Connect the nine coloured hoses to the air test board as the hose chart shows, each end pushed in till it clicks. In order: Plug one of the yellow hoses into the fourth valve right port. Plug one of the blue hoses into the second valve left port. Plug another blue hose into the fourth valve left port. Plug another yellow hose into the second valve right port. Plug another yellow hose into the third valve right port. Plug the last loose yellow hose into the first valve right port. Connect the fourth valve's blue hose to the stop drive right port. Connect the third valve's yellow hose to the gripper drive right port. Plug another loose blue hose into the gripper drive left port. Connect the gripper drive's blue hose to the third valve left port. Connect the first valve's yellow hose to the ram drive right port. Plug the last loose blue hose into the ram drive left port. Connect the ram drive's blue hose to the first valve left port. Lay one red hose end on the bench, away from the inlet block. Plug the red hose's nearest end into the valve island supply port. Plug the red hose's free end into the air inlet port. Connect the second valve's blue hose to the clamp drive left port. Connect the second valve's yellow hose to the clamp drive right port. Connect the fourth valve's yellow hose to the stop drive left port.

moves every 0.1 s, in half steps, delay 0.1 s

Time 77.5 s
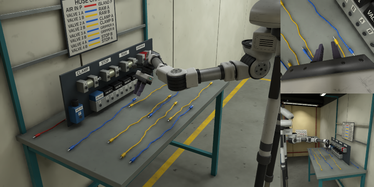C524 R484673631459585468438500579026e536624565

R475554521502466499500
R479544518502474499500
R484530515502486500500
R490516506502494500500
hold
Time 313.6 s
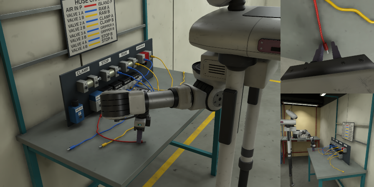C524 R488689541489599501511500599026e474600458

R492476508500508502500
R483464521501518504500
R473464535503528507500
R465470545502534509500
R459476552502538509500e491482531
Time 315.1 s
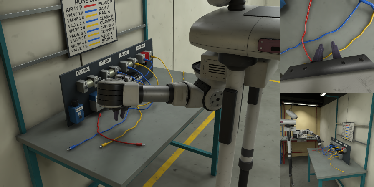C524 R461676576483595527584500555026e470598473

R459500554509538506500
R459502554509538504500e493524521
R461504552510536502500e494524525
R461504552510536502500
R459506552510538502500
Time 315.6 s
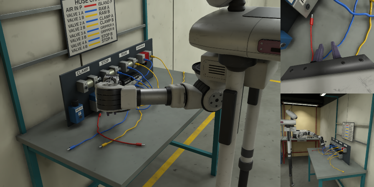C524 R450677591491591540597499523026e468605479

R459508552510538502500
R459512550510538502500
R460514548510536502500e498544545
R465516543510530500500e500538545
R476520533506522499500
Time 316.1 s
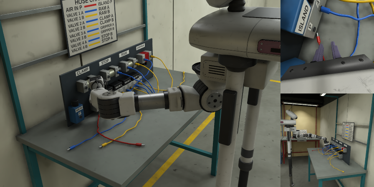C524 R440680603505587548600499491026e467617490

R485518519504512501500
hold
hold
R500500498500500500500
hold
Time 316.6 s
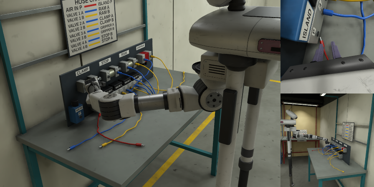C524 R438682606508587549599500485026e467620493

hold
hold
R486504505500494500500
R475512511500488500500
R476524513500486500500
R484534508500486502500
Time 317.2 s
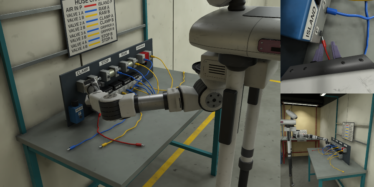C524 R435684607505587550600499491026e467622496

R491532504
R496528501
hold
R500504500
R500502500500500500474
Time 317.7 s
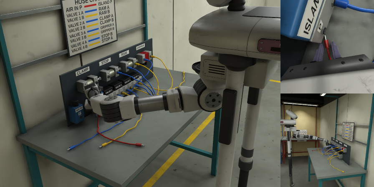C524 R433690608502587550600500495026e468624497

hold
hold
hold
hold
hold
hold
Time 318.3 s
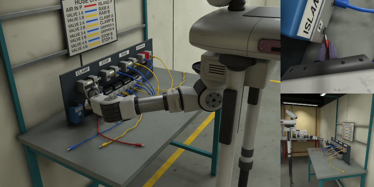C524 R433690608502587550600500495012e468625497

hold
hold
hold
hold
hold
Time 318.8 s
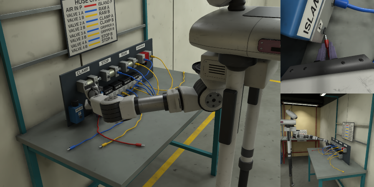C524 R433690608502587550600500495012e468625497

R511494498500496500500
R523482497500490500500e495472486
R534468494500480500500
R542460487500470498500
R545460482500464498500
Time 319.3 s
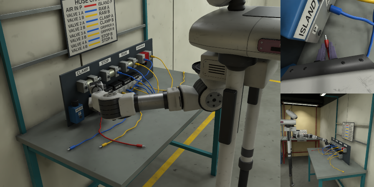C524 R439684607495587550600500510012e467617492

R545458482500462500500
R543458481500462500500e501444480
R546460480500462498500e503444488
R544460480500462498500e504450493
R543462481498462500500e503464497
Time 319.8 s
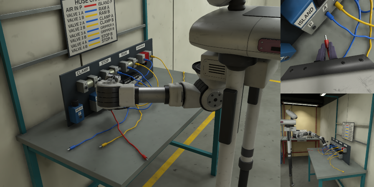C524 R451674601479587545590500543012e467603486

R537464492500462500500e502466509
R526476502500462500500
R498500516498462500500
R471524528499462498500
R458538531500464498500
